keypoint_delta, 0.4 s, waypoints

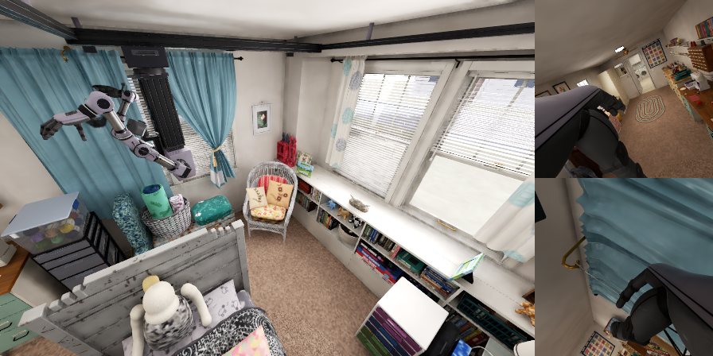R -1287 145 1495, -61 -22 -76, -75 -14 65, 55, tips 15 26 125, 22 62 125, 5 132 118, -11 54 122, -30 56 110. L -907 272 775, -41 89 -19, 57 41 72, 96, tips 15 12 123, 26 -105 124, 5 -106 125, -16 -106 122, -40 -102 103. Base. Camera 1318, 0 54 84, 100 0 0

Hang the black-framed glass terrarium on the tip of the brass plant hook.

R543541492519446509518446509t500500500i500499500m500500500r500500501l500500500 L499499500503500500500502501 B500500500
